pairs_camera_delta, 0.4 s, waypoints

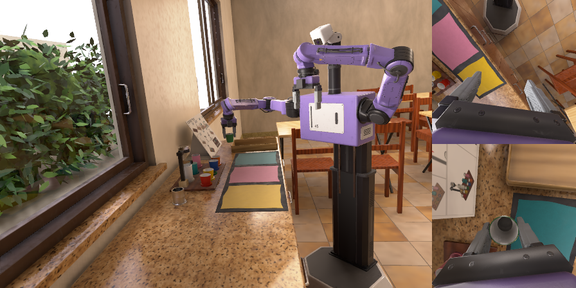R 87 -55 1928, 7 88 47, 99 -13 11, 55. L 382 -159 1250, 10 97 23, 59 12 -80, 94. Base. Camera 543, -10 -97 -23

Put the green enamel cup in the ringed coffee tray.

R: position x=-51 y=+44 z=-154 rotation rx=+0.5 ry=+5.3 rz=+1.3 grip=-4 | L: position x=+0 y=+0 z=+0 rotation rx=+0.0 ry=+0.0 rz=+0.0
